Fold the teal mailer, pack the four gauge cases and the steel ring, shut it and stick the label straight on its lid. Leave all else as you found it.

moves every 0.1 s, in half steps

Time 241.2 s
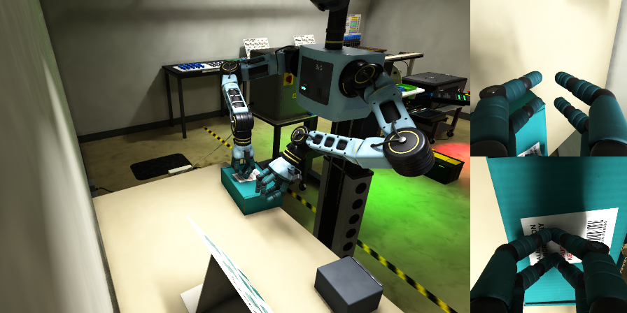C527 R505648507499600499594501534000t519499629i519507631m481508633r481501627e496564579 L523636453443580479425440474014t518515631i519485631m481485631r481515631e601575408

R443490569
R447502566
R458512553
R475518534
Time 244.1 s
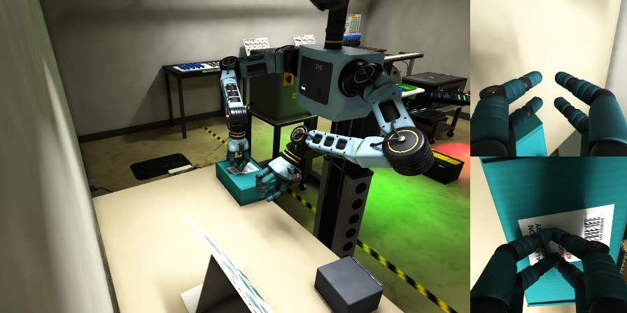C527 R501648521499600500594501534000t519499629i519507631m481508633r481501627e496562591 L523636454443580479425440474014t518515631i519485631m481485631r481515631e601575408

hold
hold
hold
R507504505 Lt500503500i500498500m500497500r500503500
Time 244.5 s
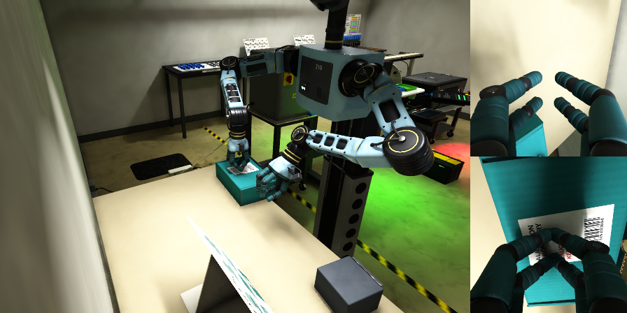C527 R501648521499600500594501534000t519499629i519507631m481508633r481501627e496562591 L523636454443580479425439474014t518515631i519485631m481485631r481515631e601575408

R512510508 Lt500515500i500486500m500486500r500515500
R516514510 Lt500526500i500474500m500474500r500526500
R516518510 Lt500529500i500470500m500471500r500529500
R514518509
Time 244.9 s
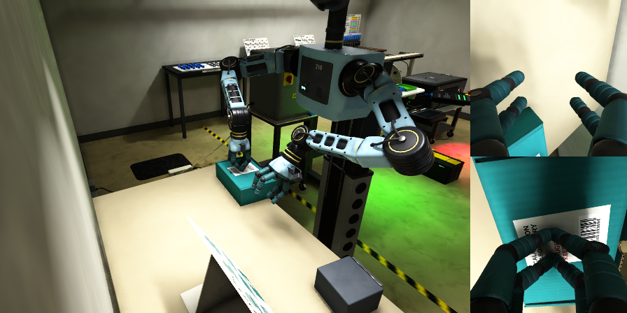C527 R503648521499600499594501534000t519499629i519507631m481507632r481501627e496562591 L523636454443580479425439474067t518543631i519460632m481460632r481540632e601575408

R510518508
R506518502
R498518495
R490518481
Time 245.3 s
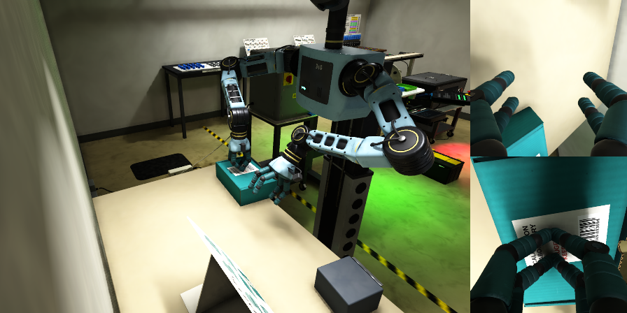C527 R503648521500600499594501534000t519499629i519507631m481507632r481501627e496563592 L523636454443580479425439474080t518548631i519452631m481453631r481547631e601575408

R478518467 L499500502r500501500
R466518447 L492504506509500493500
R457518436 L483508511520502486500
R451516429 L473512522534502476500e473492497
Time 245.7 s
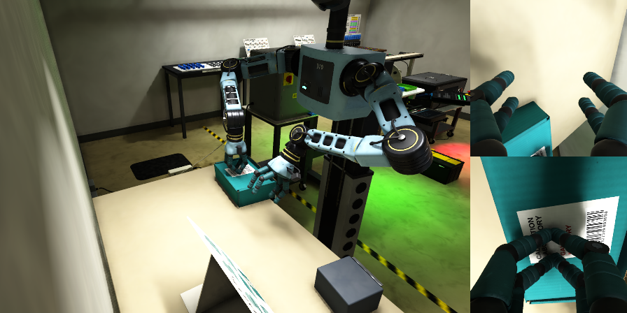C527 R498648515501600499594500535000t519499629i519507631m481509633r481502627e496564586 L522637456447583483422444471080t518548631i519452631m481452631r481548631e600576408

R446516430t500528479 L465516532545502469500e465492498
R449516435 L459518538553502464500
R453516443 L457518542557504461500
R463516455 L455516543557504459500
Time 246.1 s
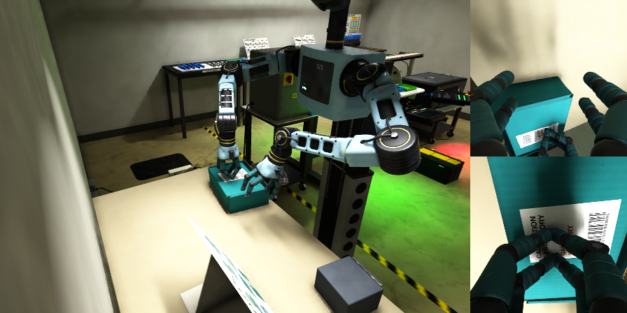C527 R491648505501600499594499535000t519499629i519507631m481509633r481502627e496565577 L517640462464593507413469461080t518548631i519452631m481452631r481548631e594575408

R472516466 L457514542557504461500
R483516481 L461512539551504465500
R491516495 L468510531544502473500
L477506522529502483500
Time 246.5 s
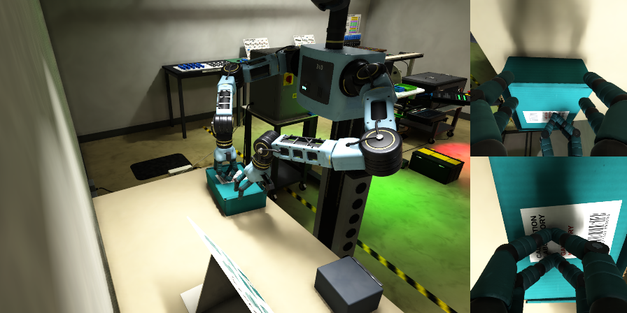C527 R489648502501600499594500535000t519499629i519507631m481509633r481502627e497566573 L513642468480593530410495458080t518548631i519452631m481452631r481548631e586577411

L486504510516500491500
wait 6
L498502499
hold
hold
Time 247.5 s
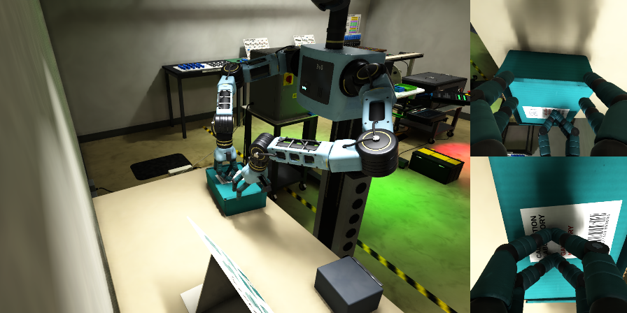C527 R489648502500600499594500535000t519499629i519507631m481509633r481502627e497566573 L511642469484592537409501458080t518548631i519452631m481452631r481548631e584579412

L504520508500508500500
L507538515500516500500
L509548516500516500500
L505548510
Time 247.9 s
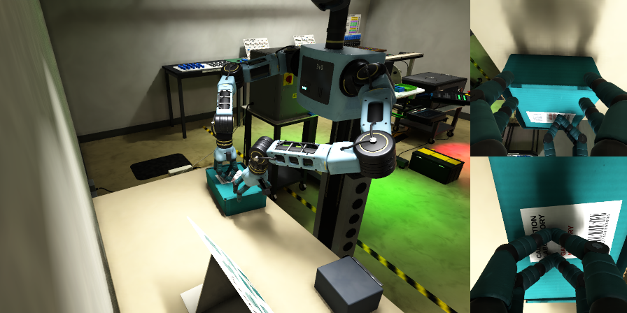C527 R489648502500600499594500535000t519499629i519507631m481509633r481502627e497566573 L512647471486592537407501463080t518548631i519452631m481452631r481548631e584580413

L502540505
R497516501 L500534500
R502516507501500503500 L501526498
R507516515501498503500 L501528498
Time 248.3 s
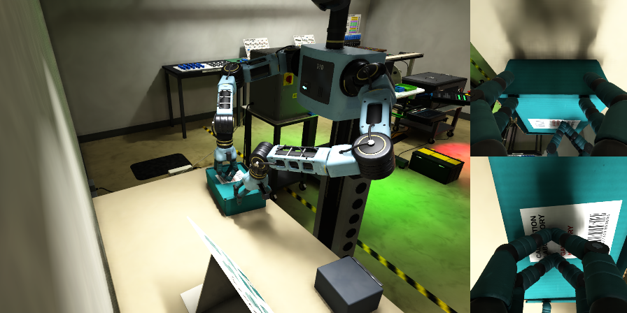C527 R489648502500600499594500535000t519499629i519507631m481509633r481502627e497566574 L512650472486591538406500465080t518548631i519452631m481452631r481548631e584582413

R517514523
R527514531e496494518 L502528501
R534516536 Lr500502501
R540516538504498499500
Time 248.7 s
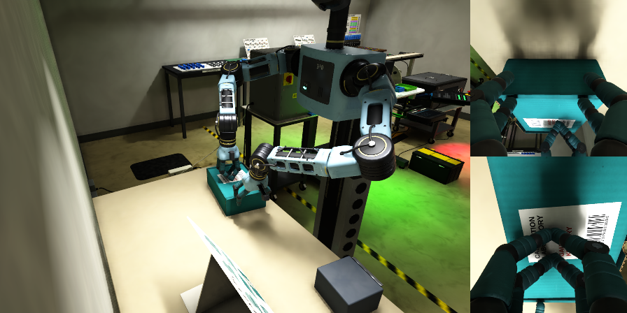C527 R492648504499600498594502535000t519499629i519507631m481507632r481500627e496565576 L512651472485590540406500465080t518548631i519452631m481450630r481546630e584582413

R550516539r500536468 Lr500503501
R556516533 L504524499m500504502
R562516529
R563518525 Lm500509504r500499500
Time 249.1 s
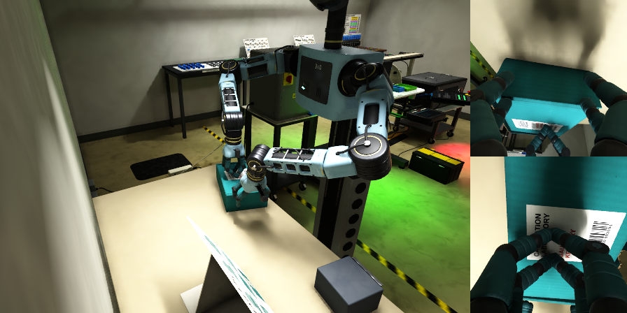C527 R498648509499600498594502534000t519499629i519507631m481506632r481500627e496564581 L512652472489591541406505465080t518548631i519452631m481443629r481549631e583582414

R564518523 Lm500514504
R560518522 Lm500518505
R553520517t500527480m500456459 Lm500523505
R539520516 Lm500525505
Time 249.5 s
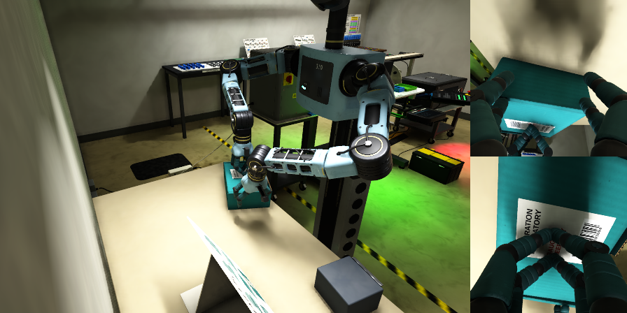C527 R506648512499600498594502535000t519499629i519507631m481506632r481500627e496564582 L513652472490591540406505465080t518548631i519452631m481440629r481549631e583582414

R525520513 Lm500526504
Lm500528503
Lm500530503
Lm500533503
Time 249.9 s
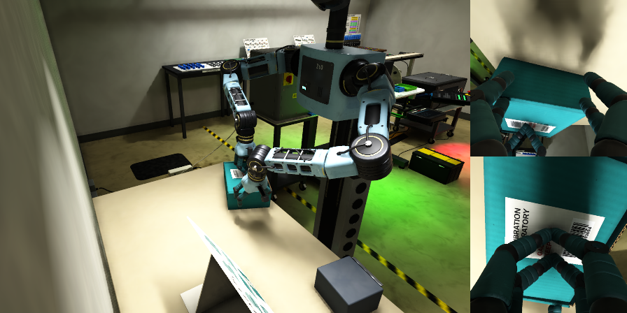C527 R509648513499600498593502536000t519499629i519507631m481506632r481500627e496565583 L513652472490591541406505465080t518548631i519452631m481441629r481549631e583582414

Lm500535502
Lm500537502
Lm500538501
Lm500540500
R502518505 Lm500541500
R494518500 L493518495493496508500m500543499
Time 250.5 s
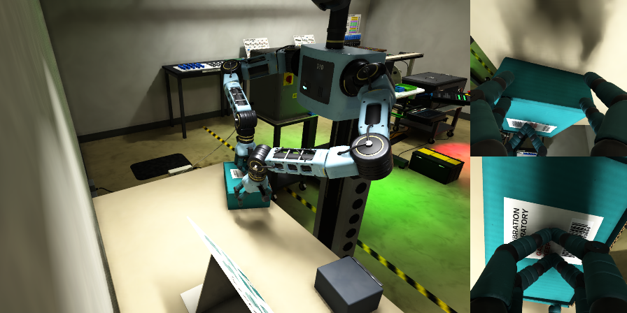C527 R509648513499600498593501536000t519499629i519507631m481506632r481500627e496565583 L513652472490591541406506466080t518548631i519452631m481443630r481549631e583582414

R481516493 L490518492493492508500m500544498
R466516483 L484518486493488508500m500545498
R448516473 L479518482491484507500m500544497
R435518462r500535470 L472520477492478506500m500539496
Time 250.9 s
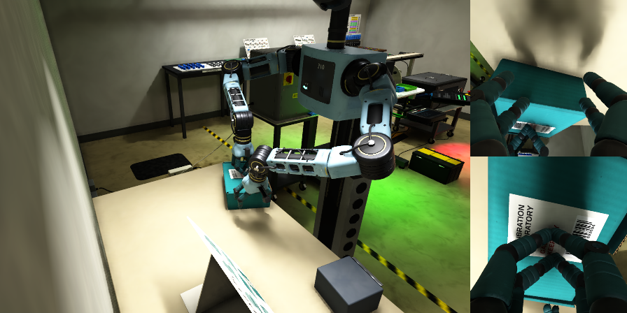C527 R505648510500600499593500536000t519499629i519507631m481509633r481502627e496565581 L512653470487591539408504461080t518548631i519452631m481476630r481549631e583582414

R426516459 L473516475494474506500m500522497
R427516459e505506455 L480504474496472505500m500482503
R434518464m500453458e507506458 L486500474497470503500m500468504
R443518465 L489500477497470501500m500469502
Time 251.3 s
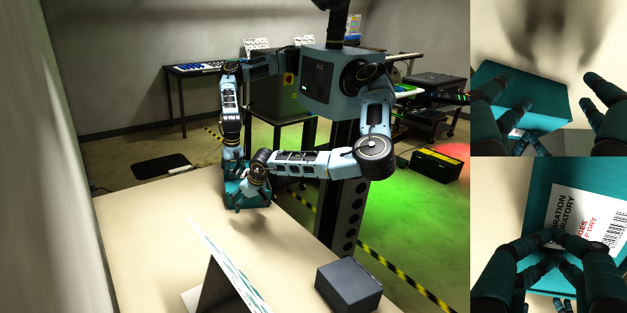C527 R495648504501600499593499537000t519499629i519507631m481510633r481503627e496565576 L509654466480592534415501448080t518548631i519452631m481466632r481549631e585582414

R444518465 L489502477498472499500m500481500
R448518467 L490502481500474500500
R455518471 L489502483500478500500m500495500
R464518476 L492502487500484500500
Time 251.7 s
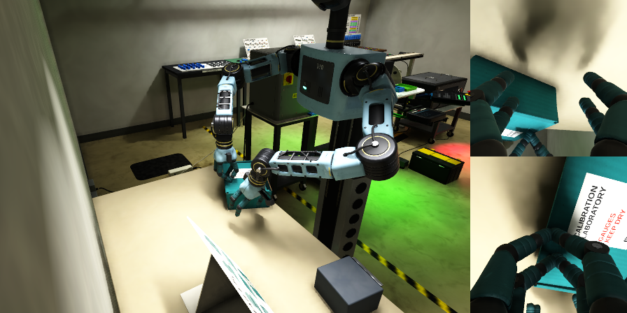C527 R489648499502600499593499537000t519499629i519507631m481510633r481503627e497566571 L508654463475592531423501437080t518548631i519452631m481453632r481549631e586582413

R474520484 L495502490500488500500
R480520491
hold
R496520499 L498502499
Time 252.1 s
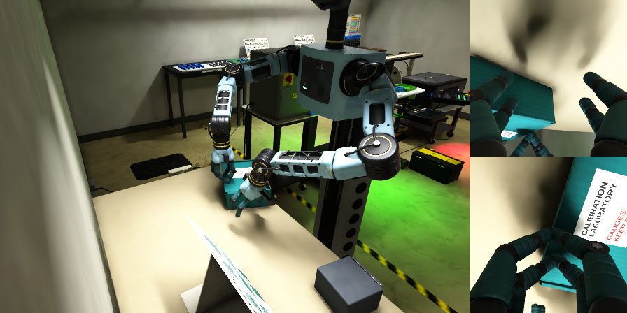C527 R487648498501600499593499537000t519499629i519507631m481510633r481503627e498566569 L507654462474592530425501434080t518548631i519452631m481452632r481549631e587582413

R507520505 L502502501
R516520510 L503502503
R519520513 L505502504
R522520514r500533469
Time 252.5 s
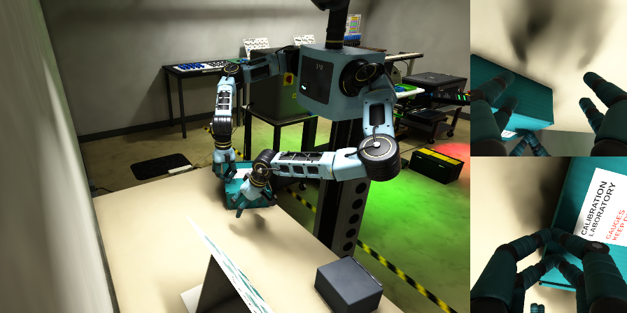C527 R488648498500600498593500536000t519499629i519507631m481509632r481503627e497566570 L508654462474592530425501433080t518548631i519452631m481452632r481549631e587582413

R526520516 L505500504
R522520516
hold
Rm500454459
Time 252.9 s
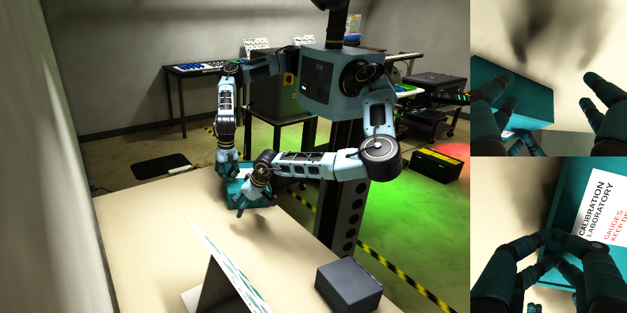C527 R490648499500600498593501536000t519499629i519507631m481508632r481502627e497566572 L508654462474592530425501433080t518548631i519452631m481452632r481549631e588582412

hold
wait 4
L502498507
hold
hold
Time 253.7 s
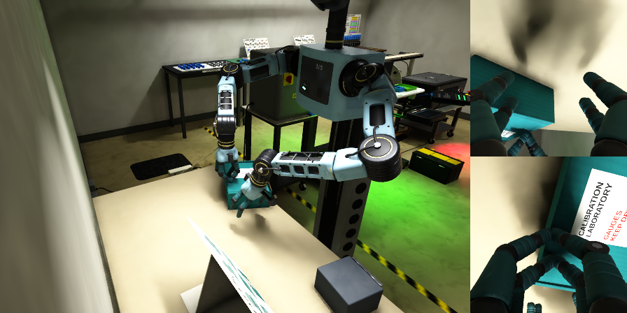C527 R491648499500600498594501535000t519499629i519507631m481508632r481502627e497566572 L508654463474592530425501434080t518548631i519452631m481452632r481549631e588582412

hold
hold
R507492517
R510470531502500501500e491478524
R513462564492506499500e486470576
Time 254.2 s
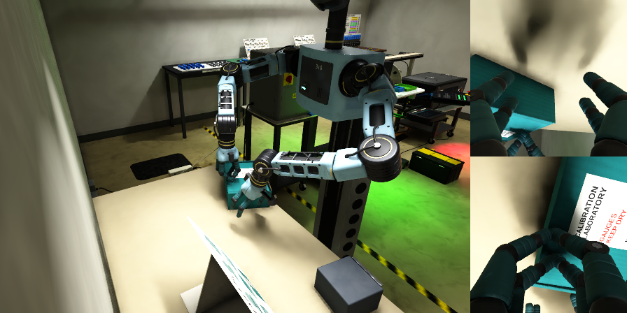C527 R491647501500600499593501536000t519499629i519507631m481509633r481503626e497565573 L508654463474592530425501434080t518548631i519452631m481452632r481549631e588582412

R519464600482512496500m500453458e490470630
R526480630475518493500e504478673
R530492647469520491500 L503498503
R532498654467522490500
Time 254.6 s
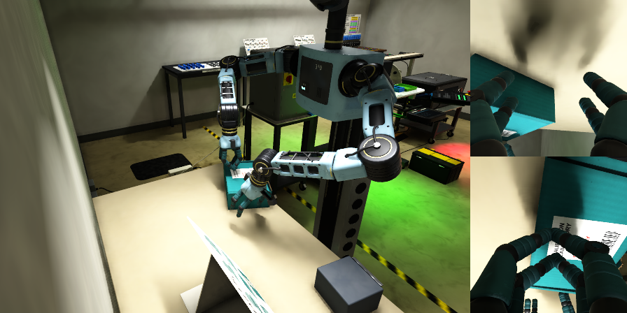C527 R494643517501599487596503528000t519499629i519507631m481509633r481503626e496561596 L508654463474592530425501434080t518548631i519452631m481452632r481549631e588582412

R531502656465522490500 L503500503500504500500
R534502654465522490500 L504506508500522500500
R534506648467522490500 L507514515500542500500
R530528623473518492500 L507518522500560500500
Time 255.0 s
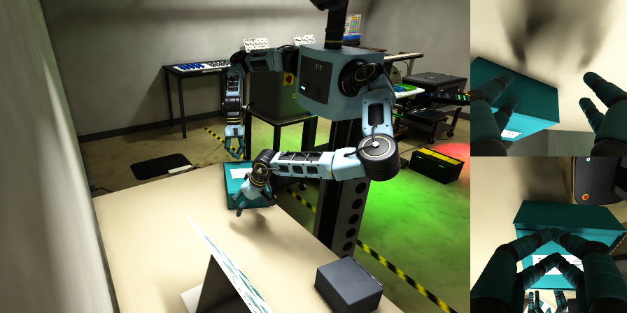C527 R499643541503595469599502516000t519499629i519507631m481509633r481503626e511560627 L509654464477592533420501440080t518548631i519452631m481452632r481549631e587582413

R525552592479514494500 L508520524500568500500
R516576550 L508522524500570500500
R511584517 L508522524502568501500
R507572492498502499500 L507520528502556501500
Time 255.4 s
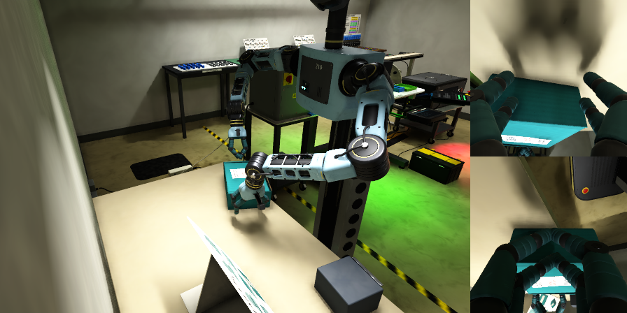C527 R502653551503591460599501510000t519499629i519507631m481509633r481503626e519562635 L510658468490592539404501473080t518548631i519452631m481452632r481548631e582584416

R508550477 L506516532502540501500
R507526475 L504510529500522500500
R506510479 L503504522
hold
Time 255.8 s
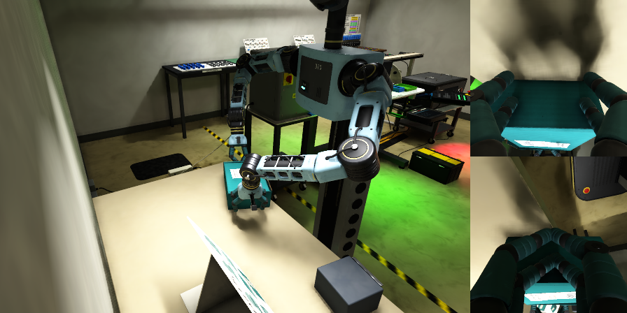C527 R503659548503591459599501510000t519499629i519507631m481509633r481503626e516565631 L511660472497592540400501490080t518548631i519452631m481452632r481549631e578586418

L501500509
Lm500500499
Lr500499500
hold
Lm500501500
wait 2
R503498492 L503496510
R503494491 L502494511
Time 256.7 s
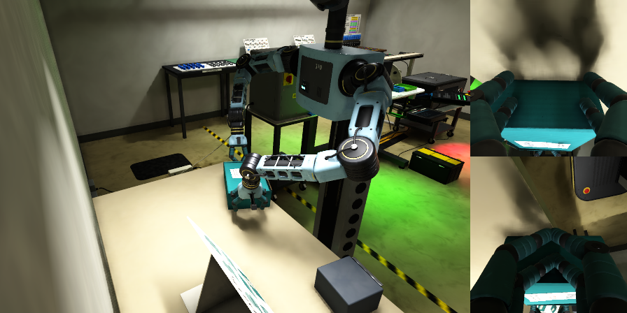C527 R503659548503591460599501510000t519499629i519507631m481509633r481502626e516565631 L511660472497592540400501490080t518548631i519452631m481452631r481549631e578586418

R503492491 L500490511
R500488489 L501486509
R494486487497498501500e489494490 L501486509502498501500r500498501
R485486484497494501500 L501488504502494501500m500501501
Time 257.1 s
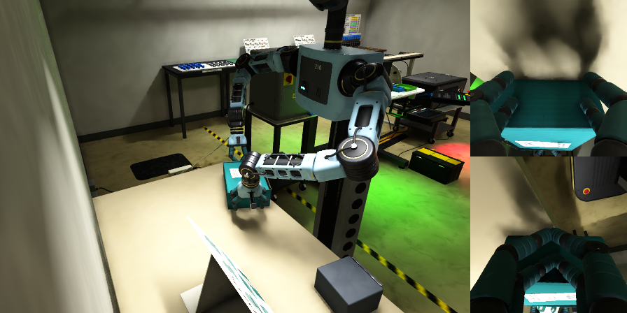C527 R502659548504592460599501510000t519499629i519507631m481509633r481503626e516565631 L511659472498592539401502490080t518548631i519452631m481452631r481549631e578585418

R468490476497488501500 L500492500502488501500
R448492467498482499500r500533470 L496494494502482501500
R428494457498476499500 L493496491501476503500r500498500
R412494449498470499500 L491496488501470503500e509492493
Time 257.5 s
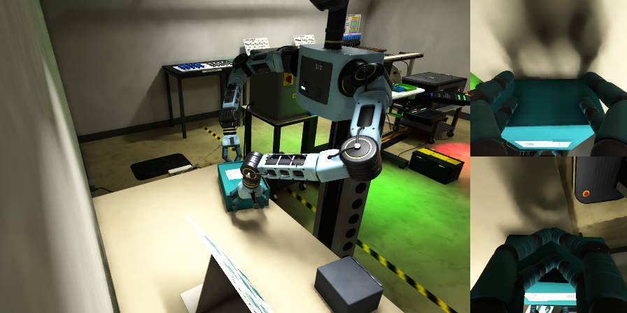C527 R494658544508592461598500521000t519499629i519507631m481509633r481503626e511564627 L510658470494592538402502480080t518548631i519452631m481452631r481548631e579585417

R404494442497468501500 L490496488501466503500m500501500
R403492440497466501500 L489496490501466503500
R413492441496468501500 L488496492502468501500
R425492443496472501500 L491496495502472501500
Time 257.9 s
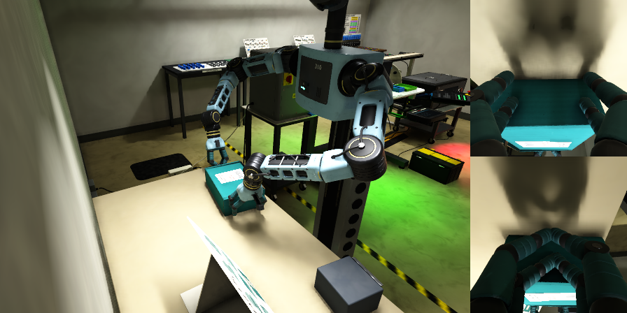C527 R480658538515592464593500536000t519499629i519507631m481509633r481503626e504567615 L508658467487592536407501465080t518548631i519452631m481452631r481548631e581584416

R443496452496478501500 L492500499502478501500
R460500462497486501500 L495504502503484503500
R480502474497492501500 L496508505
R492506480 L497510508
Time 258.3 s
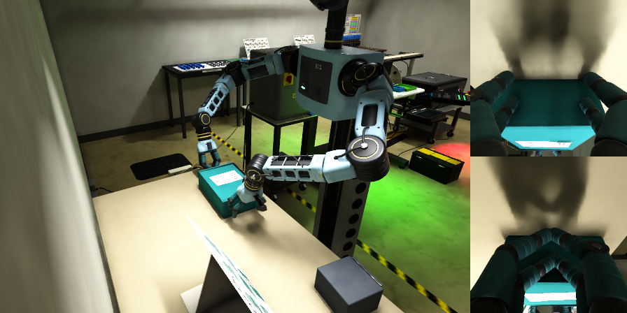C527 R472659533518592465589500546000t519499629i519507631m481509633r481503626e501570607 L507659466483592535411500455080t518548631i519452631m481452631r481549631e582584415

L497508509502498501500
hold
Lr500497500
hold
hold
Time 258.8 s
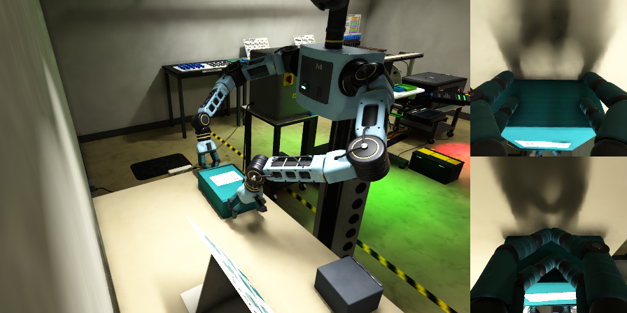C527 R472659533518592465588500547000t519499629i519507631m481509633r481503626e501571606 L507660466482592535411500454080t518548631i519452631m481452631r481548631e582584415

R498494506e500492506 L508498494m500500499r500497501
R493480521e503486520 L519488477
R496440524e505464538 L530462458
R508402518501502503500e503446544 L537432443m500499500r500499500
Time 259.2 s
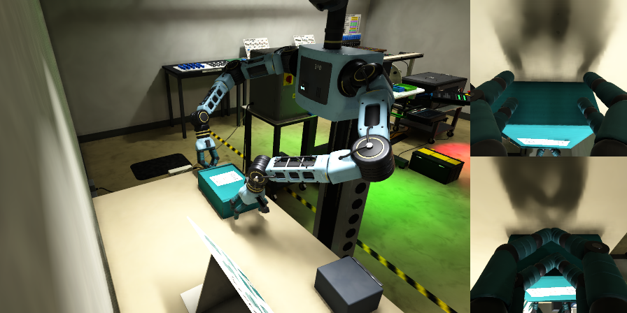C527 R470655535518591464589501546000t519499629i519507631m481509633r481503626e501569608 L509657462482592536411501454080t518548631i519452631m481452630r481546631e585583414

R536398483513500507500 L542408441r500502500
R561418443527500514500 L543398439m500500501
R580450408539500520500 L542394436
R587474387547500523500 L537400439
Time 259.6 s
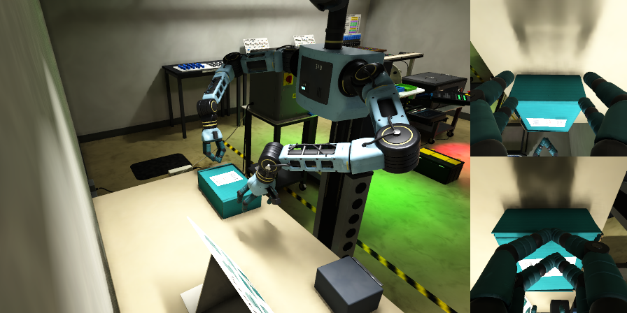C527 R478643529513596474589501546000t519499629i519507631m481509633r481503626e499560607 L515644454482592535411500454080t518548631i519452631m481452631r481548631e594574408

R589492381546500525500e466476341 L527426454
R585504388541500523500e479486333 L518456474
R571520409528500516500e494502358
R553534434
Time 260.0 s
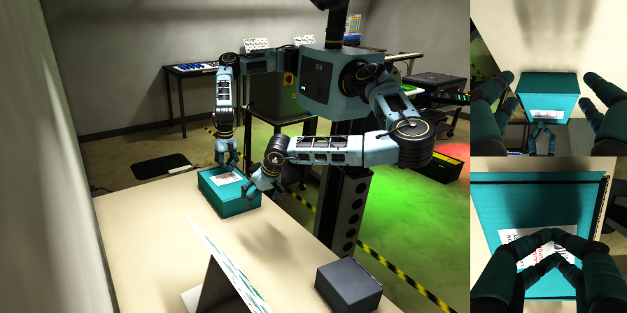C527 R490643512501600497589500546000t519499629i519507631m481509633r481503626e495557583 L518635448482592536411501454080t518548631i519452631m481452631r481548631e599568406

R533542461
R517544483501500503500
R508534494
R504518501
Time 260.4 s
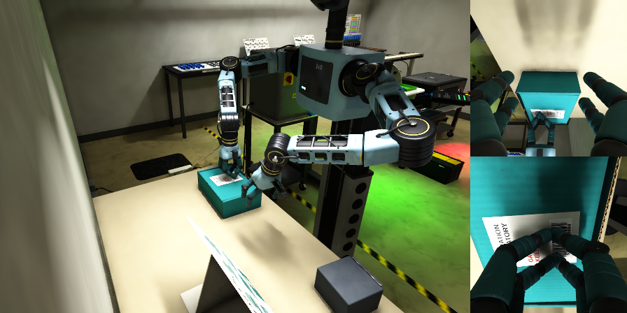C527 R493648507499600499589501546000t519499629i519507631m481509633r481502627e495560576 L519634448482592536411501454080t518548631i519452631m481452631r481548631e599568406

R505504504
R509490505
R516488508
R521490512
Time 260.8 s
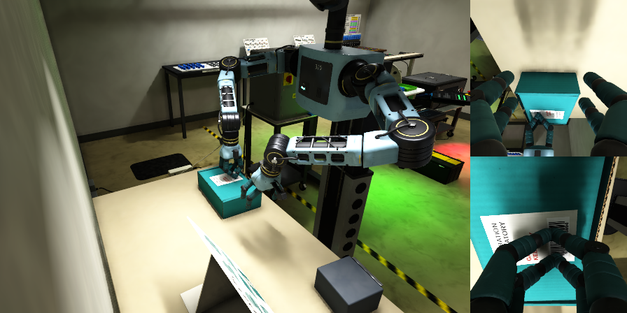C527 R494648507499600500589501546000t519499629i519507631m481509633r481503626e495560576 L518635448483592536411501454080t518548631i519452631m481452631r481548631e599568406

R519506513
R511524510
R504526508
R501518504
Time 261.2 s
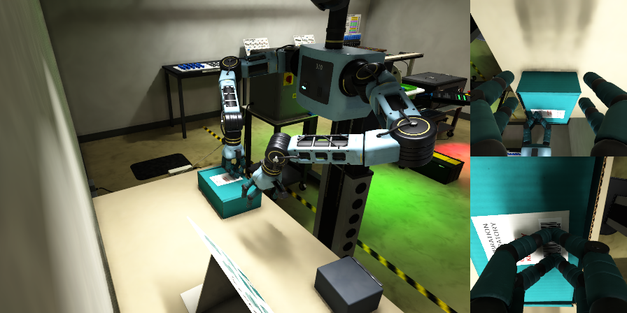C527 R496648508499600499589501546000t519499629i519507631m481509633r481502626e495560577 L519634448482592536411501454080t518548631i519452631m481452631r481548631e600568406

R502502505
R506490506
R513486511e497484501
R519490513
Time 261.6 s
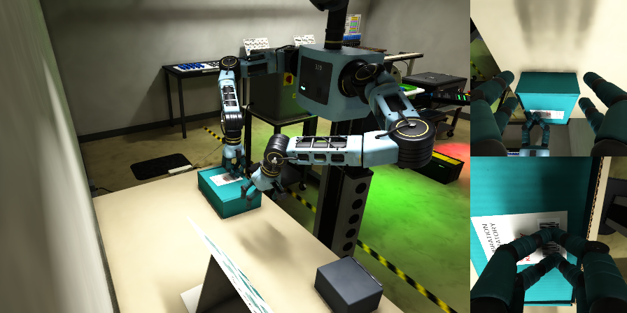C527 R497648509499600500589501546000t519499629i519507631m481509633r481503626e495560578 L518635448483592536411501454080t518548631i519452631m481452631r481548631e599568406

R519506513
R512524508
R506526506
R501516504
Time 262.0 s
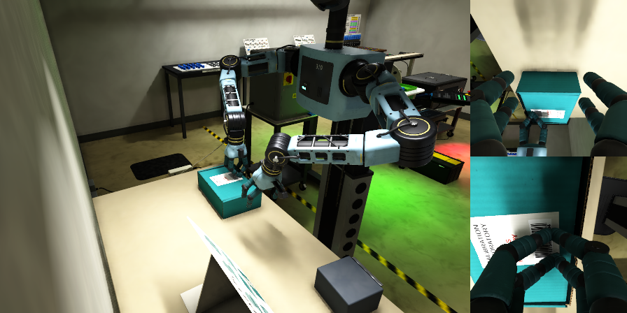C527 R499649510499600499589501546000t519499629i519507631m481509633r481503626e495559578 L519634448482592536411501454080t518548631i519452631m481452631r481548631e600568406

R502502505
R506488506
R514486509
R517490511
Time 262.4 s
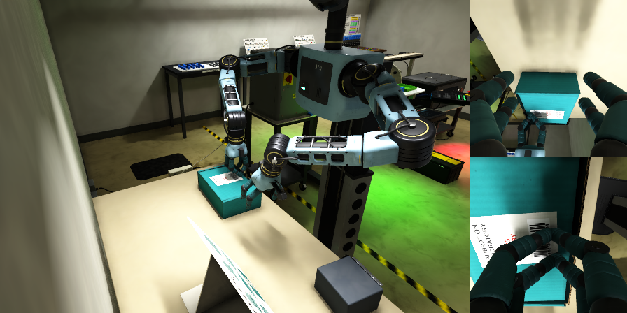C527 R499648510499600500589501546000t519499629i519507631m481509633r481503626e495559579 L518635448483592536411501454080t518548631i519452631m481452631r481548631e599568406

R517506512
R509524510
R504526506
R501518503
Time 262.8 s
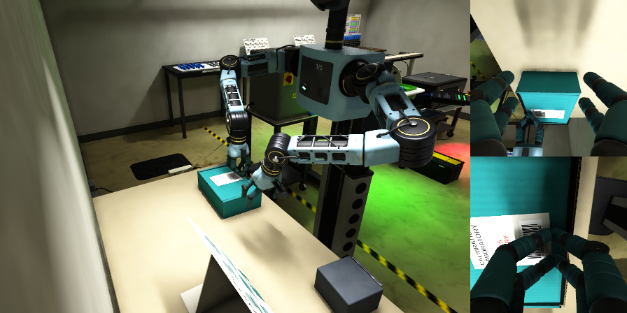C527 R501649511499600499589501546000t519499629i519507631m481509633r481503626e495559579 L519634448482592536411501454080t518548631i519452631m481452631r481548631e600568406

hold
hold
hold
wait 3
L499500497
